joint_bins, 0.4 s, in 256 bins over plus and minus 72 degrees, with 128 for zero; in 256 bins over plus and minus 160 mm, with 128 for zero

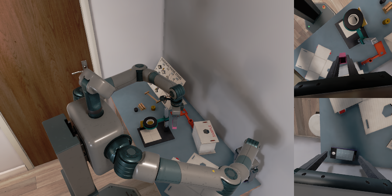R joints 72 41 -86 61 -101 71 -147, 747 -417 42, 10 -2 -99, 21 98 1, 128. L joints 82 17 -81 107 84 -99 51, 532 -3 229, 1 0 -100, 61 79 0, 26. Torso joints 739. Base. Camera -147 -739 1317, 41 63 -66, 83 -56 -2

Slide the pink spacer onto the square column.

129 128 127 128 129 128 128 255 140 144 127 130 140 129 139 41 127 128 128 128
